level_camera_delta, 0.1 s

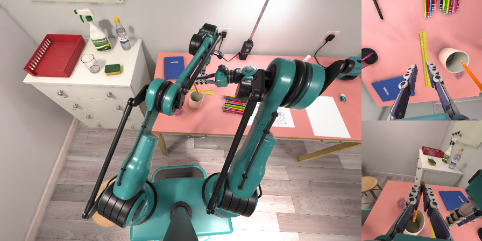R 77 619 542, -92 34 18, 19 0 98, 8. L 127 695 659, 0 100 0, 1 0 -100, 26. Camera 855, 0 90 44, 100 0 0

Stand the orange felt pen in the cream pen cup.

R499533501499500500493 L500500500
